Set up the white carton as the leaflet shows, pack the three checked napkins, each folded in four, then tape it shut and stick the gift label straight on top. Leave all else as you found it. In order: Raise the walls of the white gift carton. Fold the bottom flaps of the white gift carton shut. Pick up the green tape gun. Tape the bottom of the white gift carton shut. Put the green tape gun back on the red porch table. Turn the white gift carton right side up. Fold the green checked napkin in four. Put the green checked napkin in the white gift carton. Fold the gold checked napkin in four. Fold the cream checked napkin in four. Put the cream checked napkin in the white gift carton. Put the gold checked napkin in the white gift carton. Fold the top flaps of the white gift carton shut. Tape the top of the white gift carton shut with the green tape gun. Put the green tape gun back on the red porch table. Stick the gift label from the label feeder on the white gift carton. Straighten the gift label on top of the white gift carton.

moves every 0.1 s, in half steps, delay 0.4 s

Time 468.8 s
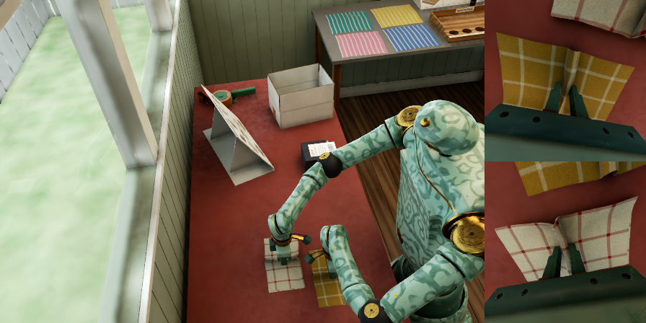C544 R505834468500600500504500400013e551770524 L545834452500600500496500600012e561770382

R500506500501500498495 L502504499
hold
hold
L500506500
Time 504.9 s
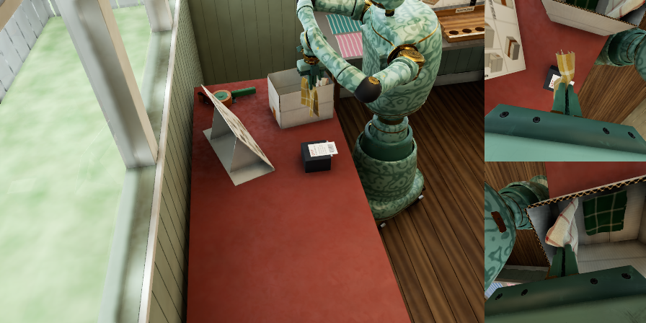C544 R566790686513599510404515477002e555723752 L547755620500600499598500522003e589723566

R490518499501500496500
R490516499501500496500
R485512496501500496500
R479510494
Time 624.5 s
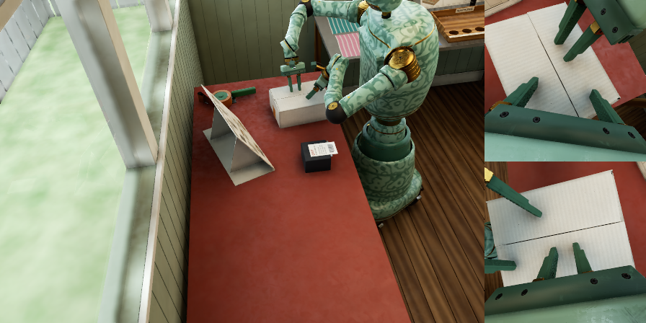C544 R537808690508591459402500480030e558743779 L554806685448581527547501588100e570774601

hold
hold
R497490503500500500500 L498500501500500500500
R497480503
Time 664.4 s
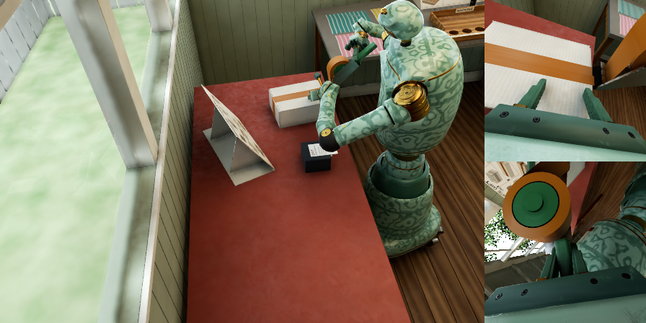C544 R608776690473533410561578511022e691780734 L559806675487564576599501517072e558775562

R498506499
R498506499
R498504499
hold
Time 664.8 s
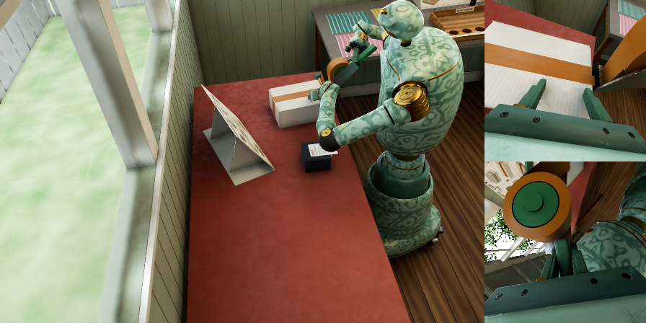C544 R608778689473533410561579511022e691781733 L559806675487564576599501517072e558775562

hold
hold
R498500499
R496504501
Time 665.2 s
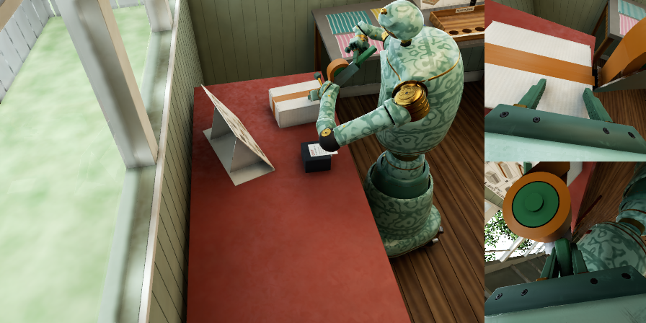C544 R608780689473534410561579511022e691782732 L559806675487564576599501517072e558775562

R496508501
R496510499498500506500
R496512499
R496512499
R496512501e499516487
R496512501e500516485
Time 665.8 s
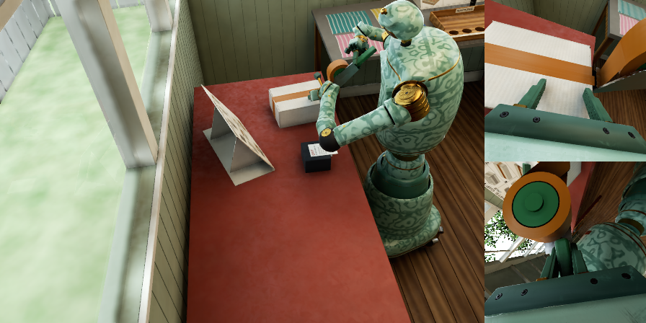C544 R608781689473534410561578511022e691782732 L559806675487564576599501517072e558775562

R496512499e502514486
R498512499e502512486
R496512499e502514486
R496510499e499512487
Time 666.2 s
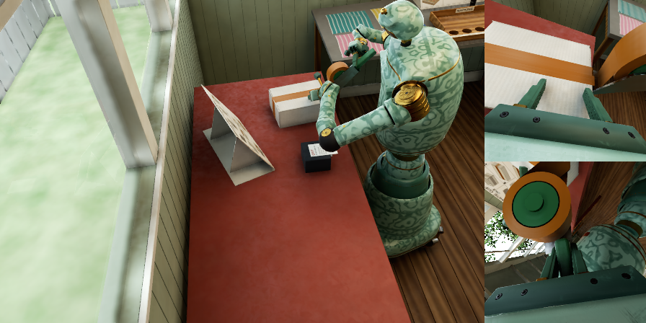C544 R608784690473533410561578511022e691783731 L560806675487564576599501517072e558776562

R496506499
hold
hold
hold
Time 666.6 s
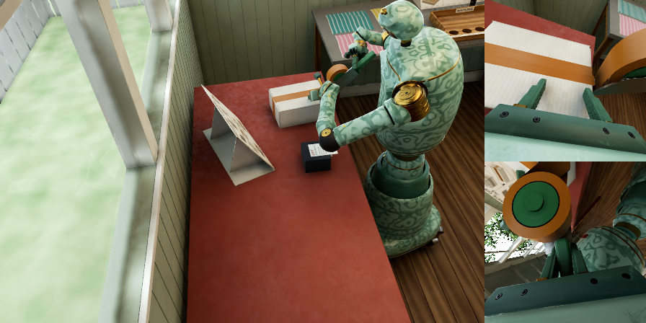C544 R608787689473533410561578511022e692785729 L559806675487564576599501517072e558776562

R496494499499500502500
R494492498500500500500
R494492500501500498500
R494490500499500496500
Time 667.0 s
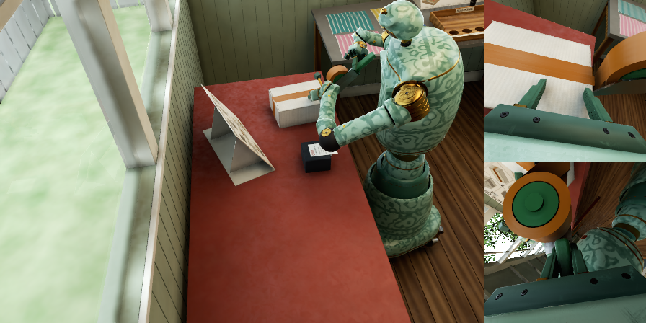C544 R608789689473534410561578511022e692785729 L559806675487564576599501517072e558775562

R494490498500502494500
R496492499502500494500
R496494501501500496500
R492492500499500496500
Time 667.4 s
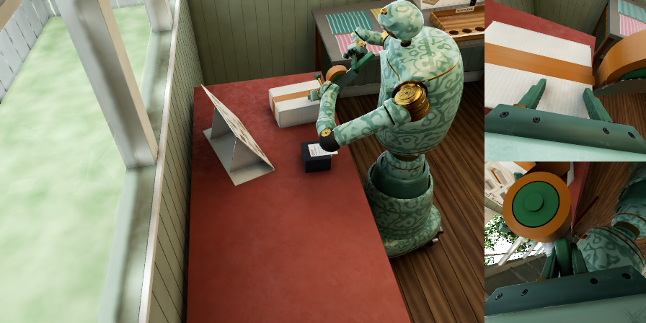C544 R607787689475535410563576512022e691784731 L559806675487564576599501517072e558775562

R490492497499500496500
R492494498501500496500
R492494500501500496500
R492492500501500496500
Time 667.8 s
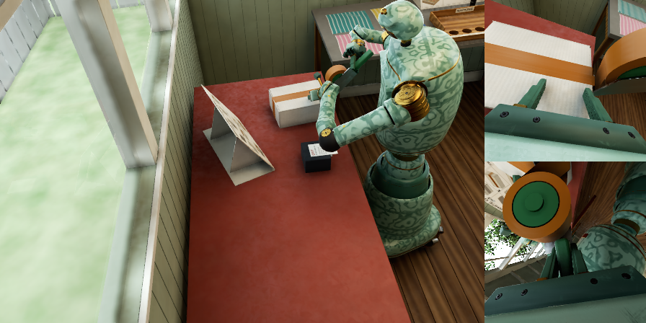C544 R606786689476537410568573512022e689782734 L559806675487564576599501517072e558775562

R492492500501500496500
R492492498499500496500
R492494498499500496500
R492494500501500496500
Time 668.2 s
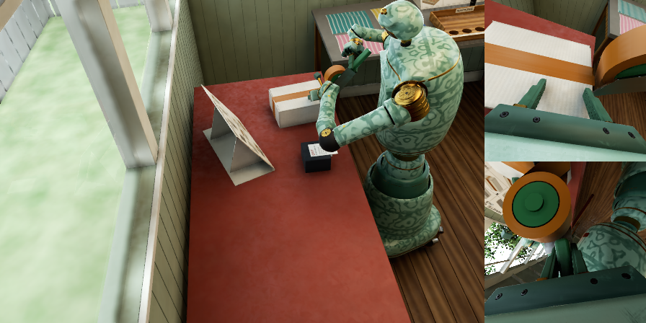C544 R604785689478539410571569513022e686780738 L559806675487564576599501517072e558775562

R490492499501500496500
R490492497501502496500
R492492498501502496500
R492492500501500496500
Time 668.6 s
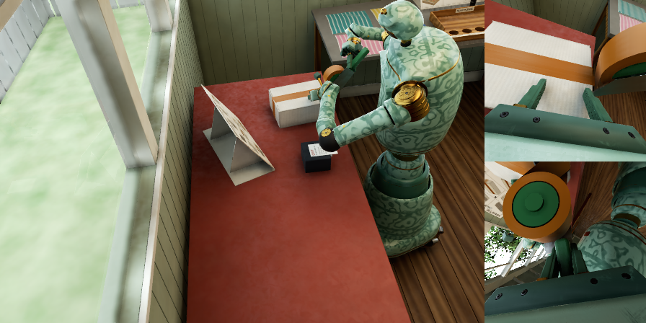C544 R602784688480540411574566513022e683778741 L559806675487564576599501517072e558775562

R492492500499500496500
R492494500499500496500
R492494498501500496500
R492492498501500496500e483494510
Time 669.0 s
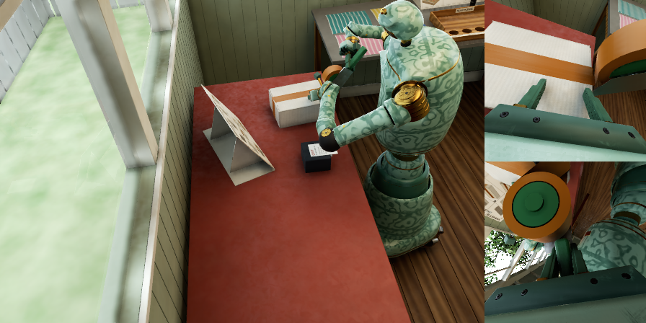C544 R600783688482543411577562514022e681775744 L559806675487564576599501517072e558775562

R492492498501500496500e483492510
R492492500499500496500e485494508
R492492500499500496500
R490494499501500498500
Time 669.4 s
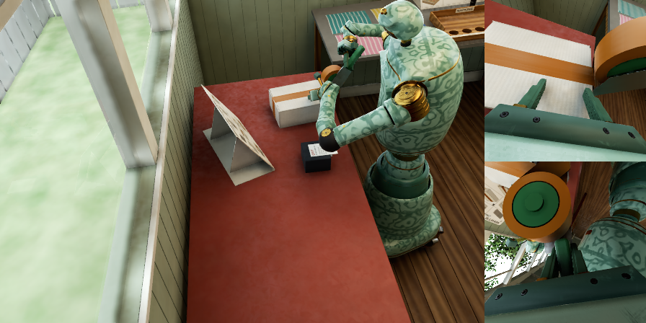C544 R598782688484544412580558514022e677773747 L559806675487564576599501517072e558775562

R490496499
R490498499
hold
hold
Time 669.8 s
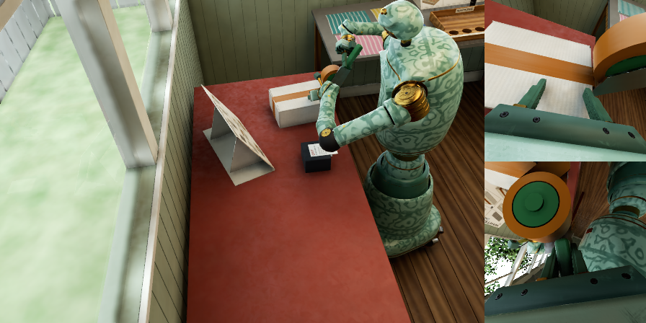C544 R597780687486545412583554515022e674771750 L559806675487564576599501517072e558775562

hold
R506498502 L499508496
R516496502 L499504496
R524496503 L502500494
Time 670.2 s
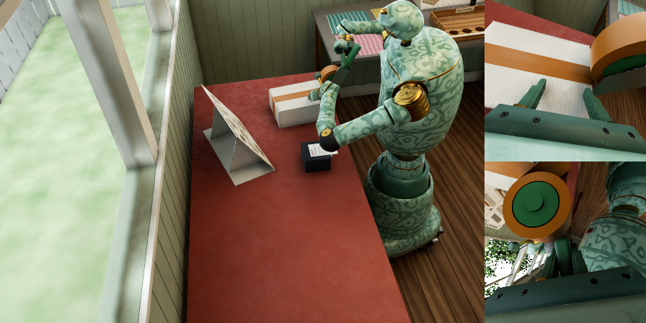C544 R596780687488546412584553515022e671769752 L560806675487564576599501517072e558775562

R522494502500500500500 L504496495498500499495
R507474498499502496500 L509490490
R489454495500506494500 L515484483501500498494
R481446493502506494500 L516482480
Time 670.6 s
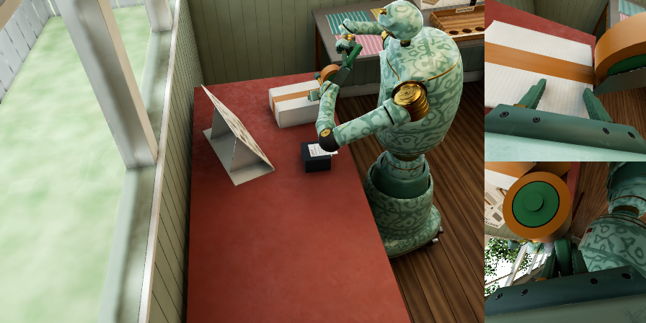C544 R598780688486545412583554515022e674770750 L559806675487565575599501517072e558775562

R481446493500506494500 L518482482500500500500
R479454494500504492500 L522486490
R476460495500502492500 L525492499500500500496
R476466495500502494500 L525496501
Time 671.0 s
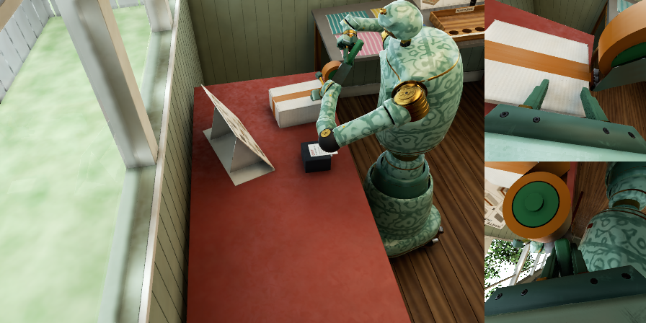C544 R598774687485547413586550513022e675768750 L561804672487565575599500517062e558774560

R478466496500504494500 L525496501
R478468496500502494500e462486510 L525494501
R478468496500502494500e453510505 L524494503500500500496
R470472498500502500500e457496506 L524498503
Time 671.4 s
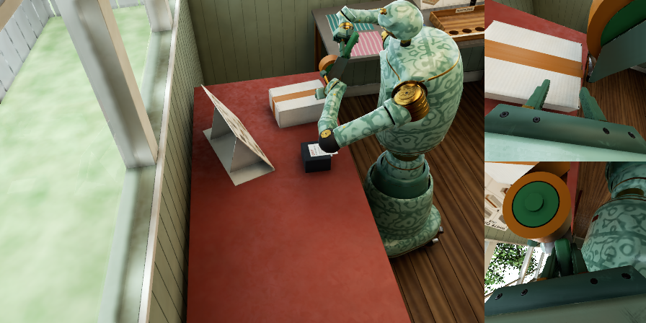C544 R593764686487548413589544511022e666759756 L566801671487565575599500517058e558774559

R457474498499500510500e462470508 L526498503
R455476498499502512500e467464505 L524498503
R461478499499502512500e472474504 L520498504
R465482498499502510500e472486503 L518498503500500500496
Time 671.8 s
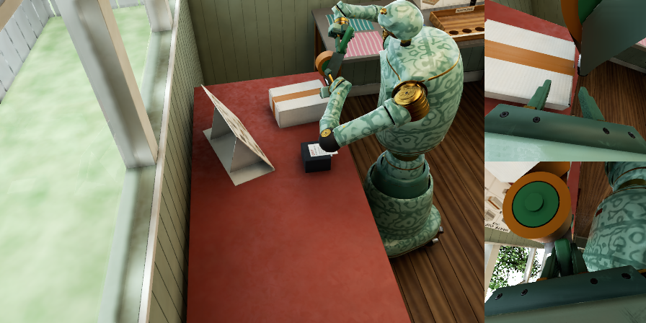C544 R588758685488550414592538510022e657756759 L571800671487565575598500517054e558775561

R460482501499502510500e461510497 L518498503
R456476500499500512500e444542492 L522498502
R457484498500498515500 L520500502
R453502503512492516500 L510498503
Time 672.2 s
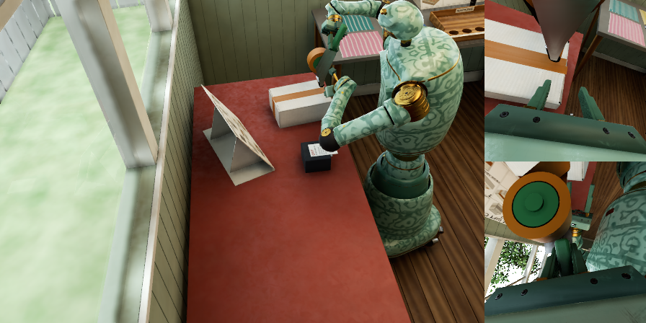C544 R578754685485548413589545509022e650748761 L576800672487565575598500517050e559776563

R454514510520488516500 L504498501
R456518510524488519500
R456518510524488519500
R455518512524488517500
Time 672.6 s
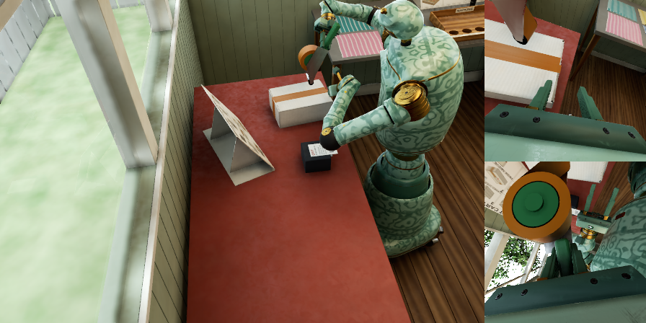C544 R569751686482548414585552511022e640755759 L580800672487565575598500517050e560777565

R454520514524486517500
R454520514524486519500
R454520514524488519500
R454518514524488517500e454506479
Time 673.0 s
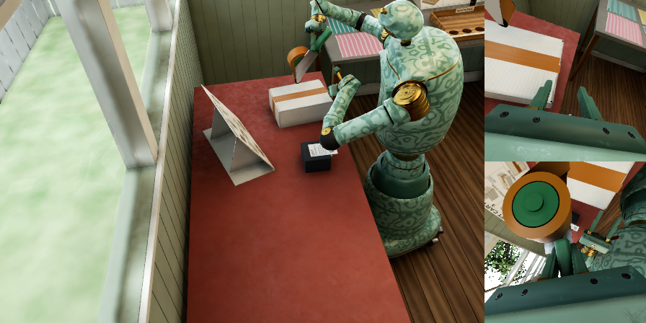C544 R558756688484561423577557530022e625759756 L580800673487565575598500517050e560777566

R454518514524488517500
R454518514524488519500
R454516516524488519500
R454518516524488519500
